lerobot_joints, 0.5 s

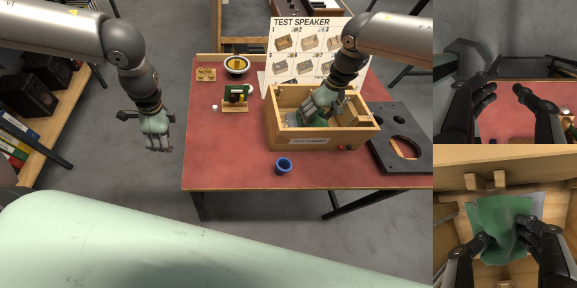R joints 103 22 -124 67 -71 25 31, 631 -228 868, -8 -1 -100, -23 97 1, 38, tips 0 -28 145, 23 26 147, 0 28 147, -23 30 146. L joints 120 51 -124 132 -71 7 -4, 399 248 910, 0 1 -100, 99 16 0, 27, tips 0 23 145, 23 -21 147, 0 -22 147, -23 -21 147. Torso joints 691. Base. Camera 123 17 1404, 52 12 -85, 23 -97 0
{"right_j1.pos": 102.8, "right_j2.pos": 21.8, "right_j3.pos": -123.9, "right_j4.pos": 66.9, "right_j5.pos": -71.1, "right_j6.pos": 24.8, "right_j7.pos": 31.2, "right_grip.pos": 30, "right_thumb_x.pos": 0.0, "right_thumb_y.pos": -27.6, "right_thumb_z.pos": 145.1, "right_index_x.pos": 23.0, "right_index_y.pos": 25.9, "right_index_z.pos": 146.6, "right_middle_x.pos": 0.0, "right_middle_y.pos": 27.9, "right_middle_z.pos": 146.7, "right_ring_x.pos": -23.0, "right_ring_y.pos": 30.0, "right_ring_z.pos": 146.4, "left_j1.pos": 120.3, "left_j2.pos": 51.3, "left_j3.pos": -124.2, "left_j4.pos": 132.5, "left_j5.pos": -71.1, "left_j6.pos": 7.1, "left_j7.pos": -3.8, "left_grip.pos": 21, "left_thumb_x.pos": 0.0, "left_thumb_y.pos": 22.7, "left_thumb_z.pos": 145.0, "left_index_x.pos": 23.0, "left_index_y.pos": -20.8, "left_index_z.pos": 146.6, "left_middle_x.pos": 0.0, "left_middle_y.pos": -21.6, "left_middle_z.pos": 146.8, "left_ring_x.pos": -23.0, "left_ring_y.pos": -21.4, "left_ring_z.pos": 146.5, "t1.pos": 691.5, "forward.pos": 0.0, "left.pos": 0.0, "turn_left.pos": 0.0}

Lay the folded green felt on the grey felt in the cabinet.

{"right_j1.pos": 102.9, "right_j2.pos": 22.0, "right_j3.pos": -124.2, "right_j4.pos": 66.5, "right_j5.pos": -71.2, "right_j6.pos": 25.1, "right_j7.pos": 30.4, "right_grip.pos": 14, "right_thumb_x.pos": 0.0, "right_thumb_y.pos": -13.2, "right_thumb_z.pos": 140.9, "right_index_x.pos": 23.0, "right_index_y.pos": 18.4, "right_index_z.pos": 144.6, "right_middle_x.pos": 0.0, "right_middle_y.pos": 20.5, "right_middle_z.pos": 144.8, "right_ring_x.pos": -23.0, "right_ring_y.pos": 23.6, "right_ring_z.pos": 145.4, "left_j1.pos": 120.3, "left_j2.pos": 51.3, "left_j3.pos": -124.2, "left_j4.pos": 132.5, "left_j5.pos": -71.1, "left_j6.pos": 7.1, "left_j7.pos": -3.8, "left_grip.pos": 21, "left_thumb_x.pos": 0.0, "left_thumb_y.pos": 22.5, "left_thumb_z.pos": 145.0, "left_index_x.pos": 23.0, "left_index_y.pos": -20.2, "left_index_z.pos": 146.6, "left_middle_x.pos": 0.0, "left_middle_y.pos": -21.7, "left_middle_z.pos": 146.5, "left_ring_x.pos": -23.0, "left_ring_y.pos": -21.3, "left_ring_z.pos": 146.4, "t1.pos": 691.5, "forward.pos": 0.0, "left.pos": 0.0, "turn_left.pos": 0.0}
